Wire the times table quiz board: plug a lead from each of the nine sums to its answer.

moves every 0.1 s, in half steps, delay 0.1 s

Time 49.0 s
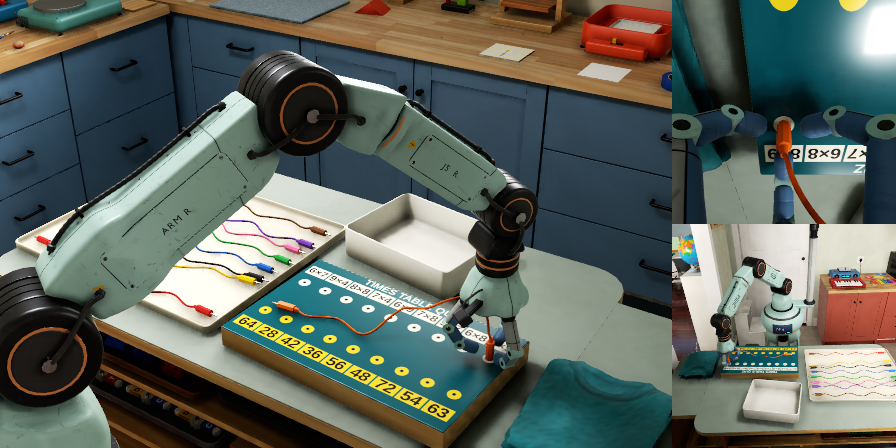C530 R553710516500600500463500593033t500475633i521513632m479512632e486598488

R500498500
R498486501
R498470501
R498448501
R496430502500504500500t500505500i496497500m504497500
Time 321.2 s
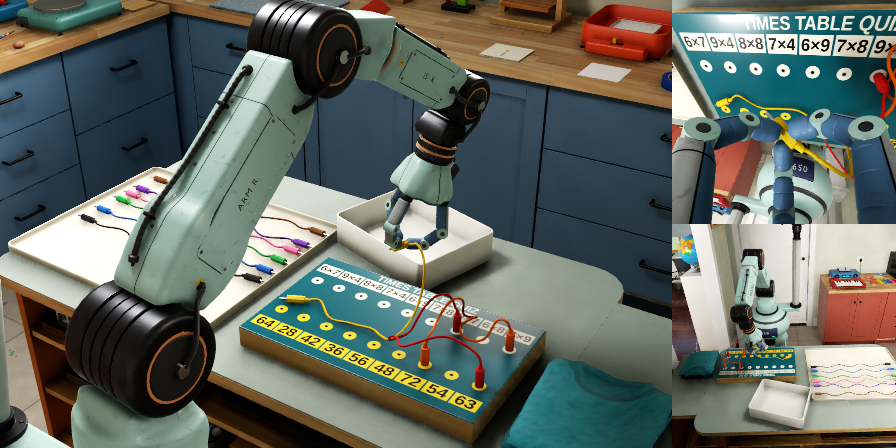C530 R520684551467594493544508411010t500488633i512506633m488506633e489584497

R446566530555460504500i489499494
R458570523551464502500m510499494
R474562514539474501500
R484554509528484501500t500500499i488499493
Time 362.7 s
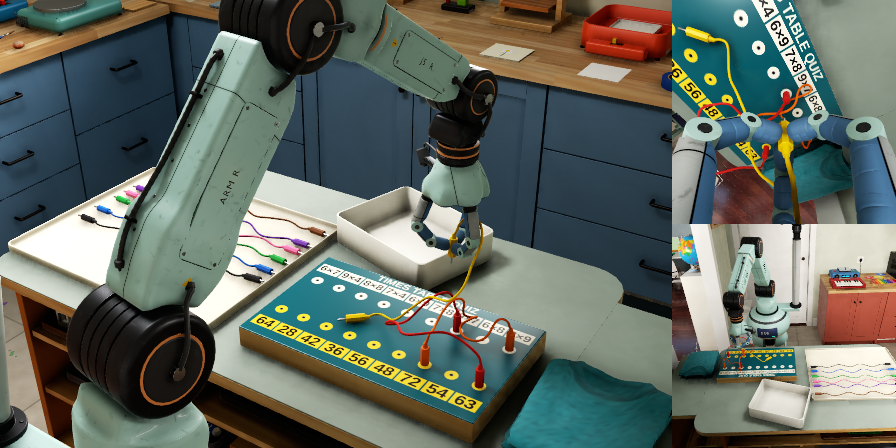C530 R543678536499600500600501492007t500489632i511505633m489506632e484573485

R544538464
R528548476
R513550486
R505548493
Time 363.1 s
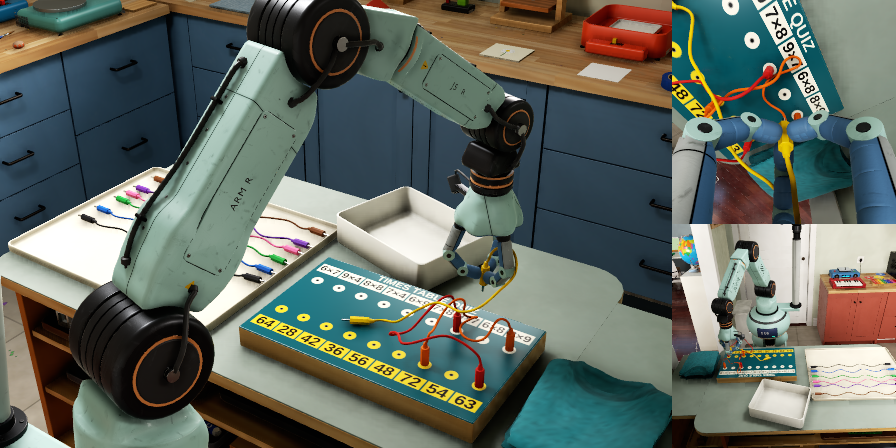C530 R552686529499600500600501492007t500489632i511505633m489506632e491577484

R503546496
R502544499
R500540500
R498536501
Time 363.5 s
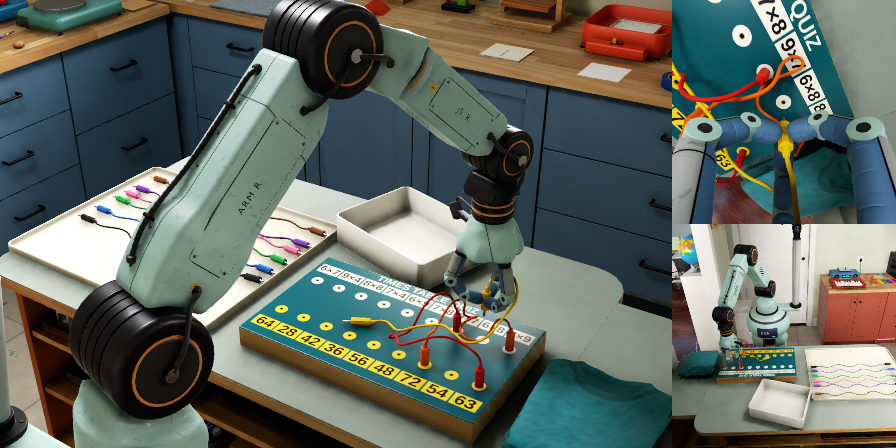C530 R552697528500600500600500492007t500489632i511505633m489506632e495581486

R498528501
R500516500
R500508500
hold
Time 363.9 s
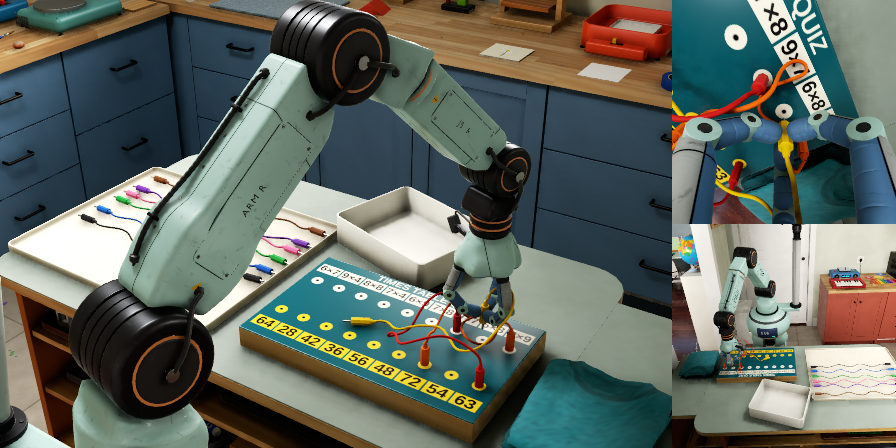C530 R552702528500600500600500492007t500489632i511505633m489506632e497584488

hold
hold
R502504499
R504508498
R504510498
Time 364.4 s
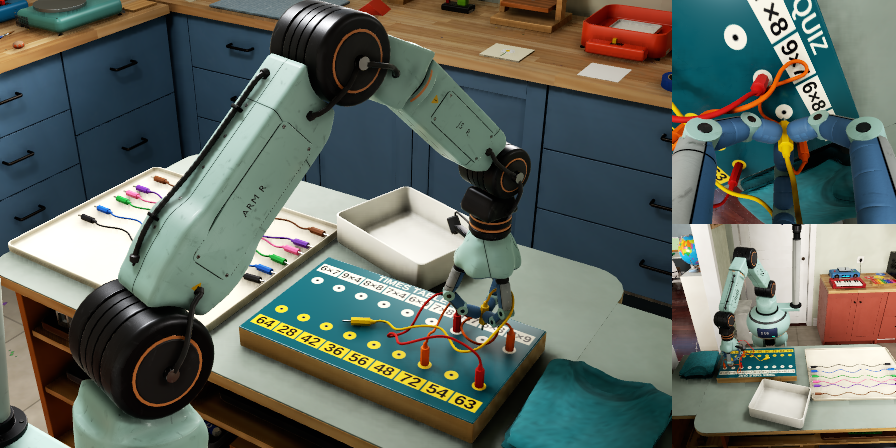C530 R552702528500600500600500492007t500489632i511505633m489506632e497584488

R502510499
R502510499
R502512499
R500510500
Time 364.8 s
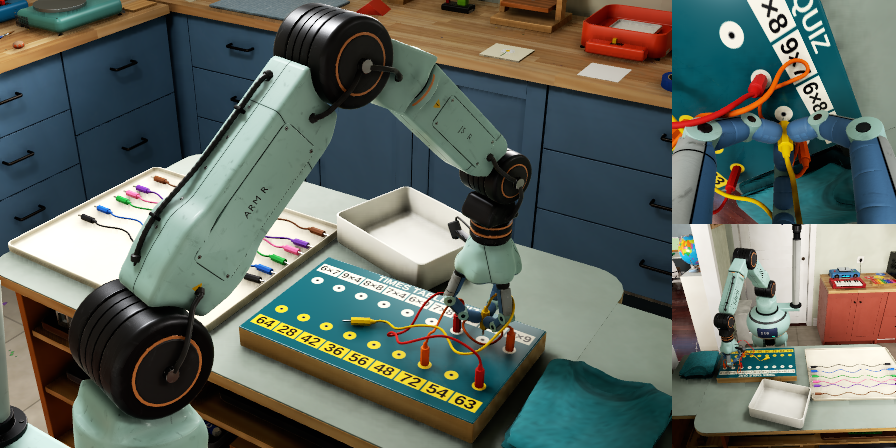C530 R552704528500600500600500492007t500489632i511505633m489506632e498585489

R501508502
R501508502
R502508499
R502508499
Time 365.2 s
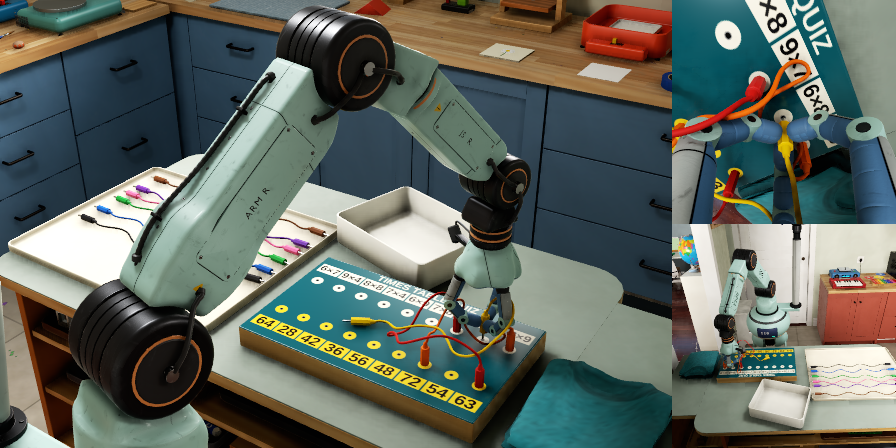C530 R552706528500600500600500492007t500489632i511505633m489506632e498586489

R500506500
R500506500
R501506502
R501506502
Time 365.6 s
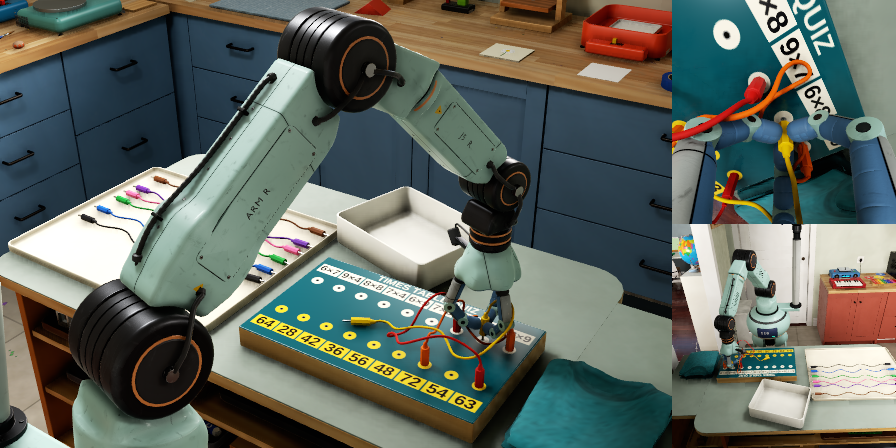C530 R552707528500600500600500492007t500489632i511505633m489506632e499586489

hold
R500500500
hold
hold
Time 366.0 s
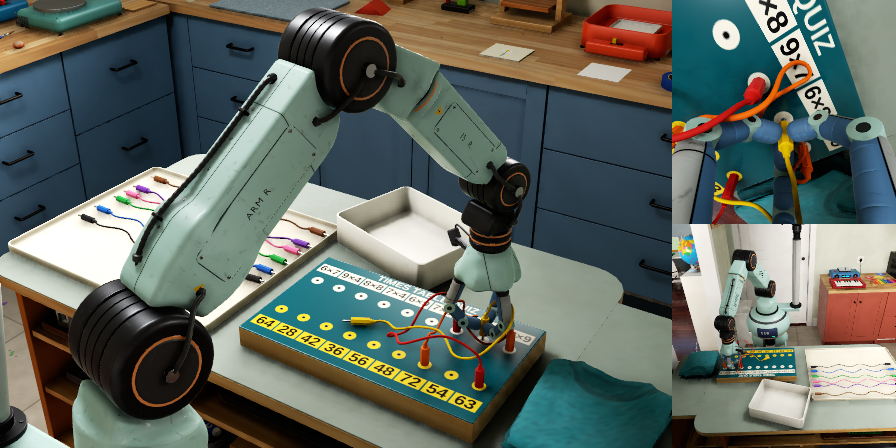C530 R552707528500600500600500492007t500489632i511505633m489506632e499586489

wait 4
Rt500518486i476487477m524487477
Rt500519485i475486475m525486475
R501506502t500519484i474486474m526486474
R503512501m526485474
R502516499
R500518500
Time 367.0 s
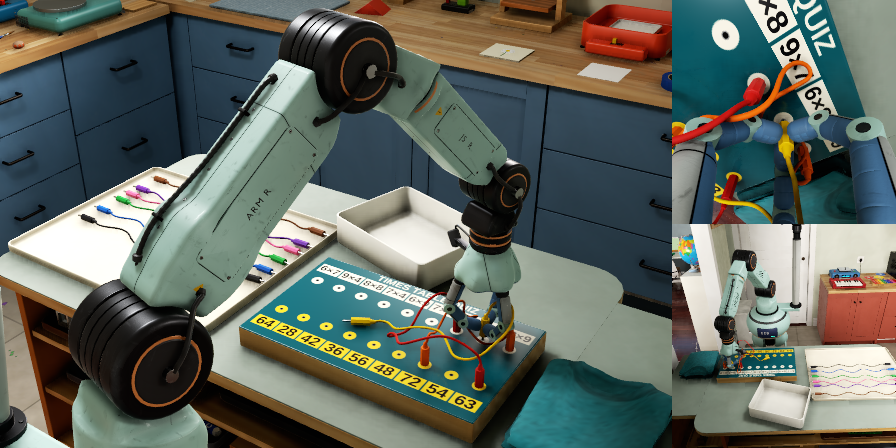C530 R552708528500600500600500492007t500490632i511506633m489506632e499586490

R501516502
R503520501
R503524501500500500500
R503526501
